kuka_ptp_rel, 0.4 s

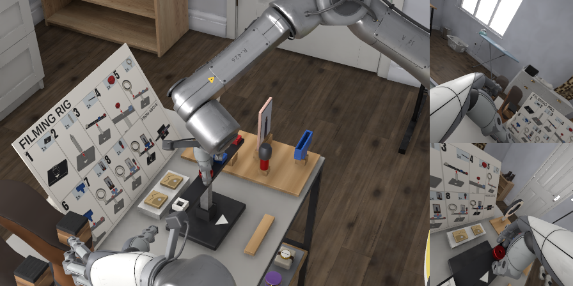R joints 129 20 -124 77 -65 84 -50, 605 -18 155, 0 0 -100, 36 -93 0, 41, tips 14 22 134, 26 80 136, 7 80 135, -11 44 71. L joints 23 84 5 104 -91 51 -97, 617 348 330, 45 -78 -43, -83 -54 12, 104, tips 9 10 133, 25 -112 135, 6 -113 135, -11 -113 131. Torso joints 527. Base. Camera 249 893 1072, 26 -71 -65, -94 -34 0

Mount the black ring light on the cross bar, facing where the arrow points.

R: PTP_REL {A1 3.18, A2 7.65, A3 1.48, A4 5.73, A5 -3.62, A6 -3.40, A7 -4.20}
R: GRIP(31.9)
R: SET_thumb({thumb_x 0.9, thumb_y 4.3, thumb_z 1.0})
R: SET_index({index_x 0.0, index_y -5.9, index_z 0.0})
R: SET_middle({middle_x 0.0, middle_y -5.0, middle_z -0.8})
L: PTP_REL {A1 0.12, A2 0.03, A3 -0.09, A4 0.06, A5 -0.06, A6 0.02, A7 0.12}
